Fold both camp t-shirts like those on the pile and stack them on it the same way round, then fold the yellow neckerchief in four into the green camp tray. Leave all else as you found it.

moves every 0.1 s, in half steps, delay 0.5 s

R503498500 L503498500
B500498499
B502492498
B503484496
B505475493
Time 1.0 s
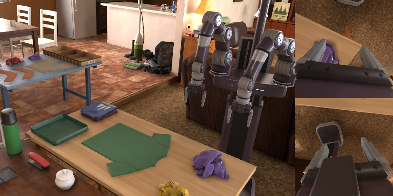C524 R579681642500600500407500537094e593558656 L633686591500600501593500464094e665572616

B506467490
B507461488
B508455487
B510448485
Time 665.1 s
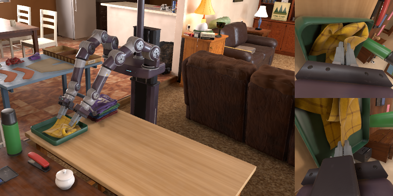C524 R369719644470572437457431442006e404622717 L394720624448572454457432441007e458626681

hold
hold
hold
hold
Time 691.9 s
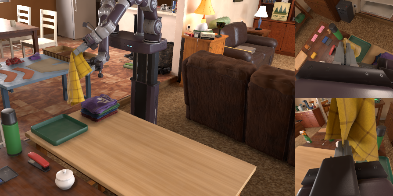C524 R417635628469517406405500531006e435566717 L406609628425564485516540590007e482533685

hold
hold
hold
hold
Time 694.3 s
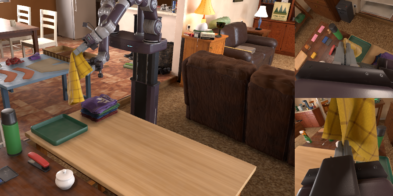C524 R417635628469517406405500531006e435566717 L406609628425564485516540590007e482533685

hold
hold
hold
hold
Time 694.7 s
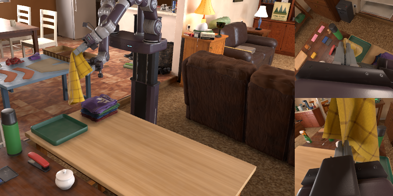C524 R417635628469517406405500531006e435566717 L406609628425564485516540590007e482533685

hold
hold
hold
hold
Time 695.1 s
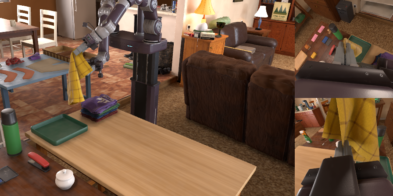C524 R417635628470517406405500531006e435566717 L406609628425564485516540590007e482533685

hold
hold
hold
R501498504
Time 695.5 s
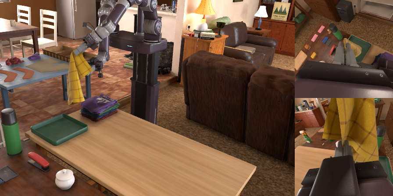C524 R417635628469517406405500531006e435566717 L406609628425564485516540590007e482533685

hold
hold
hold
hold
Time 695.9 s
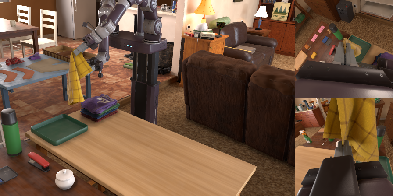C524 R417635628469517406405500531006e435566717 L406609628425564485516540590007e482533685

hold
hold
hold
hold
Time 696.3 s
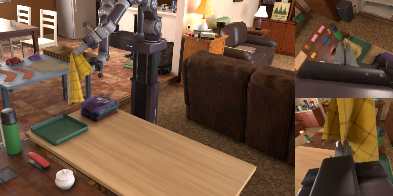C524 R417635628469517406405500531006e436566717 L406609628425564485516540590007e482533685

hold
hold
hold
hold
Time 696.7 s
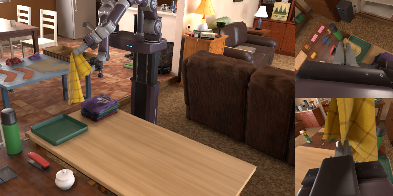C524 R417635628470517406405500531006e435566717 L406609628425564485516540590007e482533685

hold
hold
hold
hold
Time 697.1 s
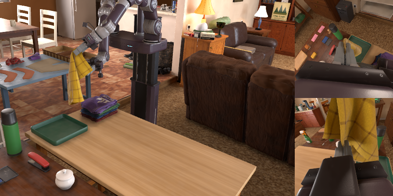C524 R417635628469517406405500531006e435566717 L406609628425564485516540590007e482533685

hold
hold
hold
hold
